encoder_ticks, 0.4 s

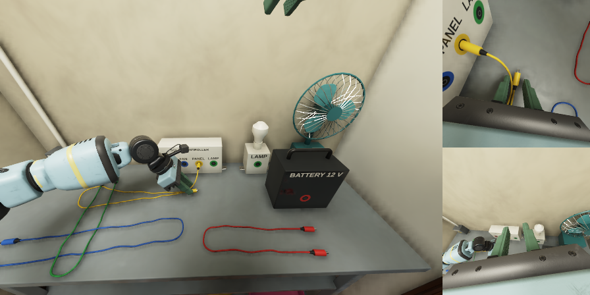R joints 155 25 -69 89 81 -82 45, 546 -44 1356, 77 37 -52, 43 -90 0, 28. L joints 112 49 -87 97 99 -61 -28, 569 172 879, 15 -48 -86, -95 -30 0, 28. Torso joints 369. Base. Camera 216 11 1291, 83 10 -54, 12 -99 0
3806,2331,1261,3064,2969,1116,2565,28,3326,2604,1062,3156,3169,1357,1729,28,369,0,0,2048

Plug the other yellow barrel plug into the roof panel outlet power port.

3806,2331,1261,3064,2969,1116,2564,28,3309,2592,1056,3150,3151,1374,1735,28,369,0,0,2048
